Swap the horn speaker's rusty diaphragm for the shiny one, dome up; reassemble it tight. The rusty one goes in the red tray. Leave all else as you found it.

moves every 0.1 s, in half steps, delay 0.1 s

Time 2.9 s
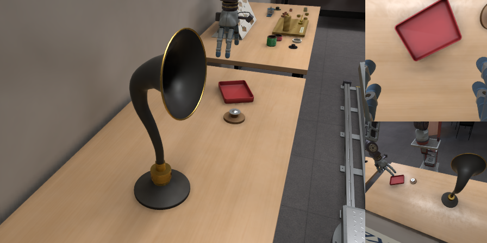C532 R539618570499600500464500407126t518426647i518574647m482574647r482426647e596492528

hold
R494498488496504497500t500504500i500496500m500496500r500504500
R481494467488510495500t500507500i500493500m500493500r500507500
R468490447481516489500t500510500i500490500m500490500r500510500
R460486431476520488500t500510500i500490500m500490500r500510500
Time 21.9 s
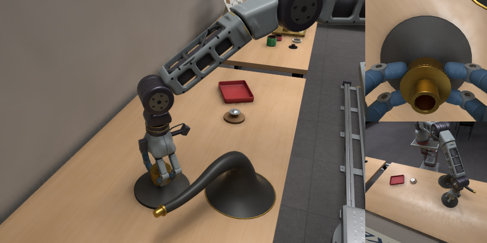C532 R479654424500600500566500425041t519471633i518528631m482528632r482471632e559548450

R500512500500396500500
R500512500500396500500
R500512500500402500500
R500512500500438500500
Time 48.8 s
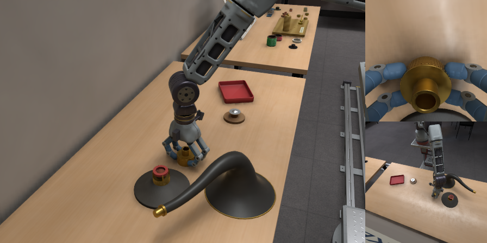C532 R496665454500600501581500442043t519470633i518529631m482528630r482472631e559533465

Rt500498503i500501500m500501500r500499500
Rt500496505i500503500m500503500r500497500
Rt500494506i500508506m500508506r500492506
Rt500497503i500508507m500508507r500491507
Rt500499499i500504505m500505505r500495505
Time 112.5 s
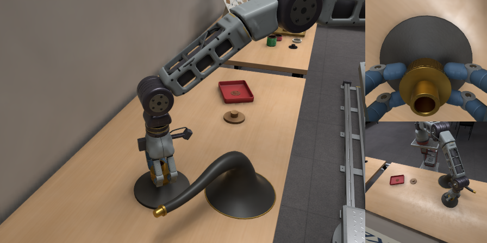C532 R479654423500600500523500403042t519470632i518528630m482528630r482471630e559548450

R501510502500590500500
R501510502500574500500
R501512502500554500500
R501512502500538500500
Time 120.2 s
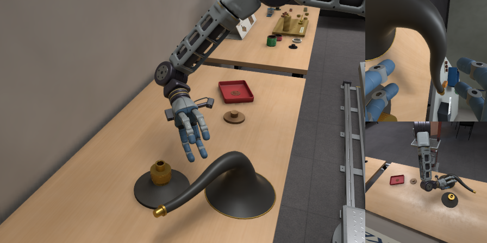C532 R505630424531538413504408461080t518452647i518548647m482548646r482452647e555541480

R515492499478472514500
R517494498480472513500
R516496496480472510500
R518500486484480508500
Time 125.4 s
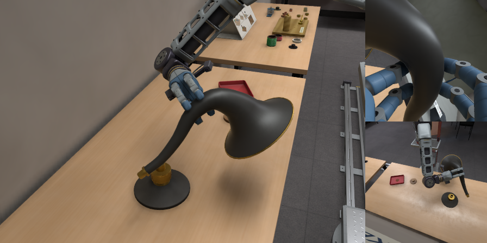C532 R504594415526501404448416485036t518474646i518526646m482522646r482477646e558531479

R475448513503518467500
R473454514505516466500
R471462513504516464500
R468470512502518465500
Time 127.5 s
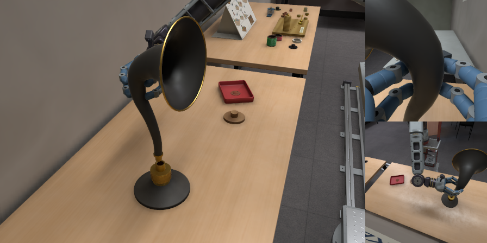C532 R469589430477510403403500523036t518474646i518526646m482522646r482477646e559527487

R503502496i499452472m499454471r499546472
R505508493i499452472m499454471r499546472
R505512493i499452472m499454471r499546472
R503514496i499452472m499454471r499546472
R502512499i499452472m499454471r499546472
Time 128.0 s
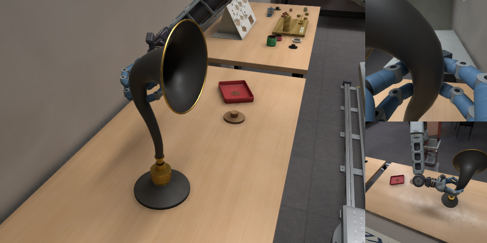C532 R469591429477510403403501523036t518474646i518526646m482522646r482477646e559528487

Ri499452472m499454471r499546472
Ri499452473m499454472r499546473
Ri499452473m499454472r499546473
Ri499452473m499454472r499546473
R500502500i499452472m499454471r499546472
R499508503496500497500i499452472m499454471r499546472
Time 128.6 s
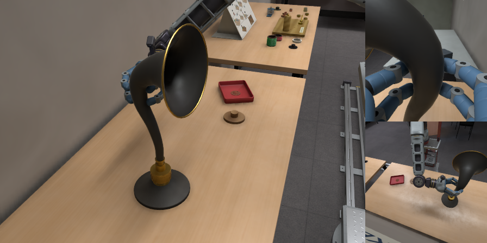C532 R470592428477510403403500523036t518474646i518526646m482522646r482477646e559529486

R498512505i498452472m499454471r498546472
R496512506496500497500i498452473m498454472r498546473
R497510504498500501500i498452473m498454472r498546473
R498510501503500505500i498452472m498454471r498546472
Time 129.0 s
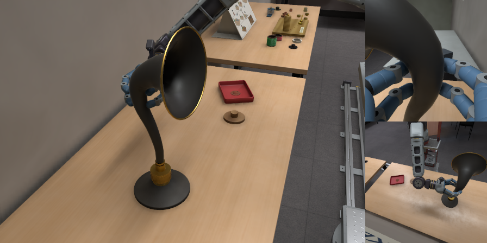C532 R469595429477509403403502523036t518474646i518526646m482522646r482477646e558531487

R500510500505500509500t501534483i498452472m498454471r498546472
R501514497506500512500i498452472m498454471r498547472
R501520497509500513500t501533484i498452473m498455472r498547473
R502524499509500513500i498452473m498455472r498547473
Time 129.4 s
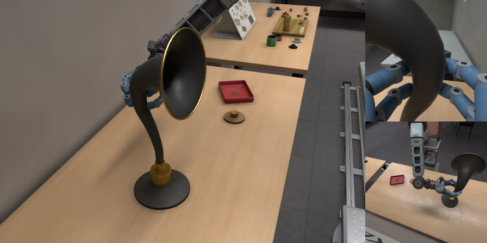C532 R469596430477510403403495523035t519476645i518527646m482521646r482476646e558532487

R500526500509500513500t499532484r500548471
R499526498
hold
hold
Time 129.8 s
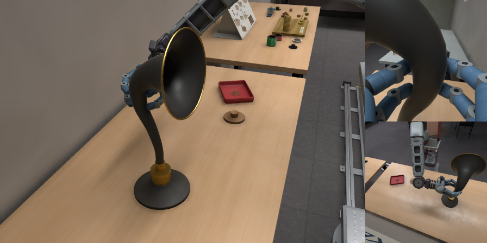C532 R469596430476511404403492523035t519477645i518528646m482521646r482475646e558531487

hold
R500520500501500502500
R500512500497500495500
R500506500495500491500
R502500499495500489500
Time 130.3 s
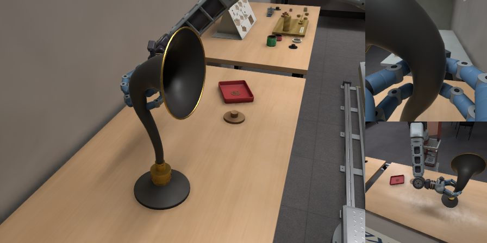C532 R469596430477510403403498523035t518476645i518527646m482522646r482477646e558532487

R500496500496500493500r500546473
R500494500
hold
hold
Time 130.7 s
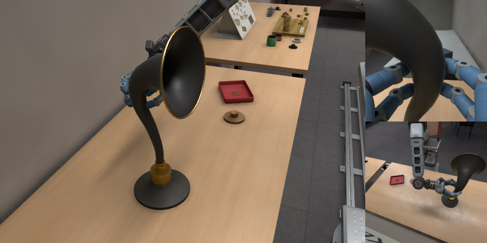C532 R469595430477509403403503523035t517475645i518527646m482523646r482478645e558532487

hold
R502486499
R502478499
R500482500
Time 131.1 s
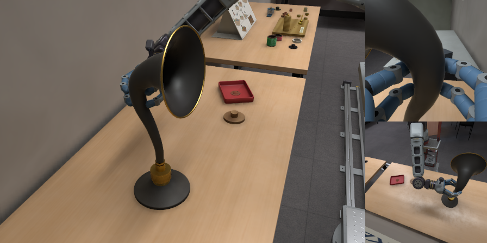C532 R469594430477509403403502523035t517475645i518527646m482523646r482478645e558531487

hold
R500498500
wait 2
R500506500
R500512500
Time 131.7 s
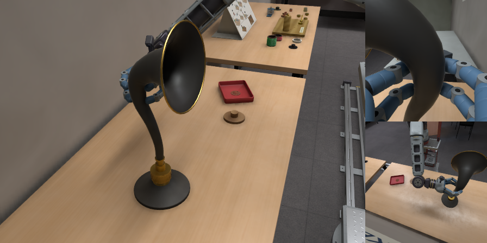C532 R469592430477509403403502523035t517475645i518527646m482523646r482478645e558530487

R500514500
R500510500
R500510500503500505500
R502510499505500511500t502533484i499452473m499454472r499545474
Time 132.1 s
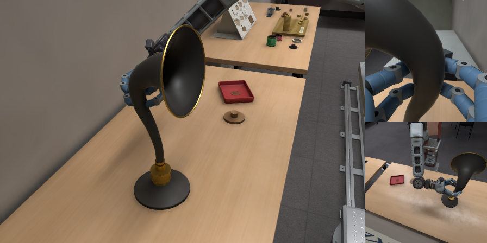C532 R469595430477509403403502523035t517475645i518527646m482523646r482478645e558532487

R502512499507500514500i499452473m499454472r499545474
R500518500508500516500t501533484i499451472m499454471r499546473
R500522500511500517500
R500526500512500519500i499450472m499455472r499548472
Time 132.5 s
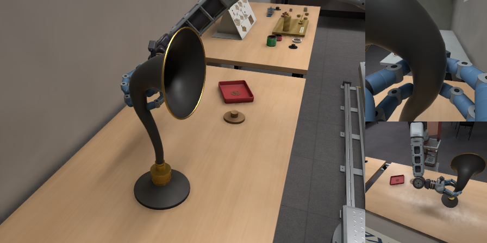C532 R469596430477511403403493523035t520477645i518528646m482521646r482476646e558531487

hold
hold
hold
R498518501501500502500
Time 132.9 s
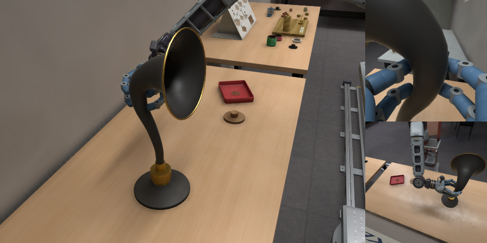C532 R469596430476512404403489523035t520478645i518529646m482521646r482475646e558531487

R498512501496500493500
R500504500494500488500
R500498500493500486500
R500496500495500491500
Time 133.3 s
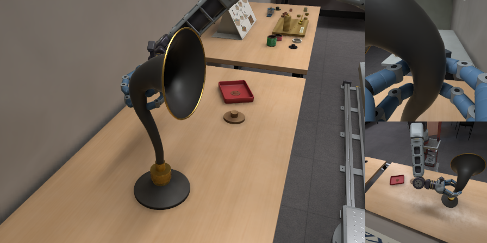C532 R469596430477510403403499523035t519476645i518527646m482522646r482477646e558532487

R500494500t500533484i500452473r500545473
R500492500
hold
hold
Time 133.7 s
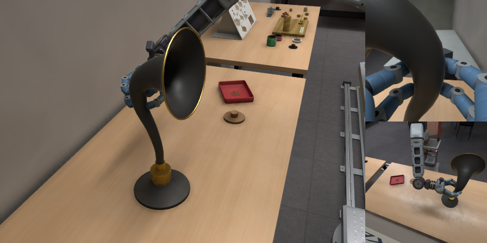C532 R469596430478509403403502523035t517475645i518527646m482523646r482478646e558532487

R500496500t501518494i500473490m500473489r500525490
R500498500t501500500i500499500m500499500r500501500
Rt500499500i500501500m500500501r500500501
R499500498m500501500r500499500
R499502498t500500499
Ri500501500
R500502500500500500500t500496500i500504500m500504500r500496500
Rt501491501i500509500m500512500r500488500
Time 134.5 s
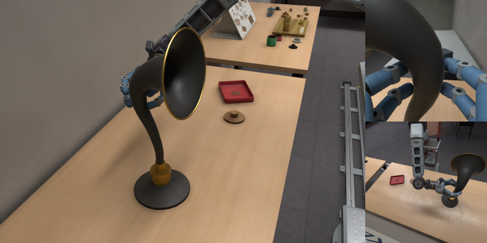C532 R469596430478509403403502523041t517472645i518529646m482525646r482475646e557532487

Rt501485501i500511500m500516500r500483500
Rt501486501i500512500m500515500r500485500
Rt501488500i500511500m500512500r500487500
Rt500492500i500509500m500509500r500491500
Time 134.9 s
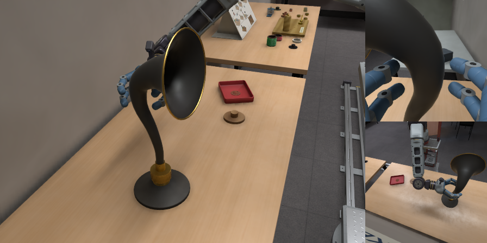C532 R469596429478509403403502523068t518457647i518541647m482541647r482459646e557533487

Rt500496500
Rt500499500
hold
hold
R506500520
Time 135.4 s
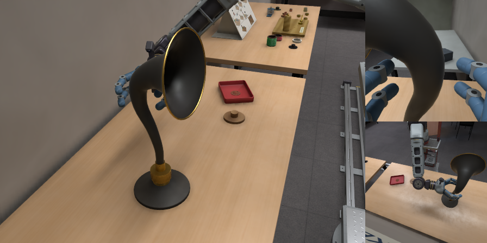C532 R469596430478509403403502523080t518452646i518548647m482547647r482452646e557533487

R509500540
R514500558
R515500564
R515498569
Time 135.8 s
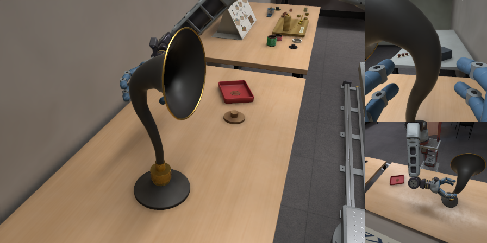C532 R471596439477509403403502523080t518452646i518548647m482548647r482452646e558531491

R516500566
R514498558
R511500544500500500500
R506500524
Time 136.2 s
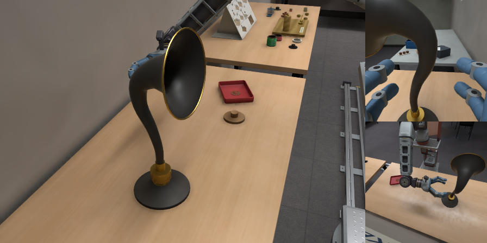C532 R474596453477509403403502523080t518452646i518548647m482548647r482452646e560530501

hold
hold
hold
hold
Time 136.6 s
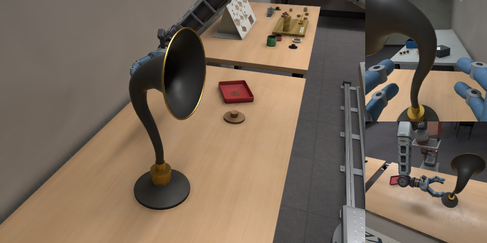C532 R475596454477509403403502523080t518452646i518548647m482548647r482452646e560530501

hold
hold
hold
hold
